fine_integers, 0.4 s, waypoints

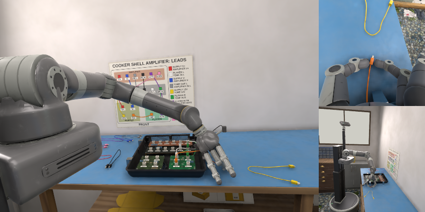R 613 -304 9, 5 -59 -81, -98 -19 8, 12, tips 0 -19 158, 30 125 157, 0 17 161, -30 125 157. Base. Camera -128 -424 437, 85 50 -19, 49 -87 -8
61318,-30392,929,20401,-16429,5880,1210,0,-1876,15817,3034,12472,15702,0,1664,16061,-3034,12483,15676,0,0,0

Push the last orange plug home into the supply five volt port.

61320,-30389,919,20387,-16461,5861,689,0,-1476,15817,3034,12490,15688,0,1164,16061,-3034,12491,15645,-9,0,9
